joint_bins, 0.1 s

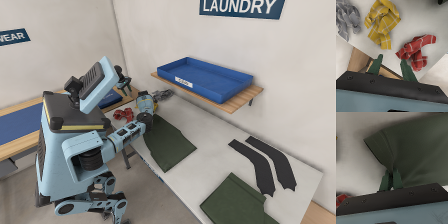R joints 111 -11 -84 56 -105 100 62, 541 74 46, 1 -17 -99, 6 -98 17, 8. L joints 117 63 -70 111 86 -98 -25, 512 338 193, 25 -1 -97, -92 -33 -23, 49. Torso joints 381. Base. Camera 80 -851 860, 46 66 -59, 80 -60 -6

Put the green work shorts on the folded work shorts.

129 133 131 135 130 129 128 12 128 128 128 128 128 128 128 114 128 128 128 128
